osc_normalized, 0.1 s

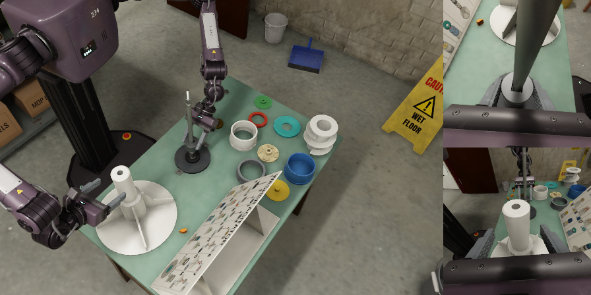R 443 -361 976, 0 91 -42, 100 0 0, 81. L 489 2 805, -5 -71 -70, -100 7 0, 52. Base. Camera 954 -664 1915, -26 52 -82, 88 48 2

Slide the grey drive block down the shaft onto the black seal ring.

[0.000, 0.000, 0.000, 0.000, 0.000, 0.000, -0.47, -0.002, -0.002, -0.045, 0.000, 0.000, 0.000, 0.20, 0.000, 0.000, 0.000]
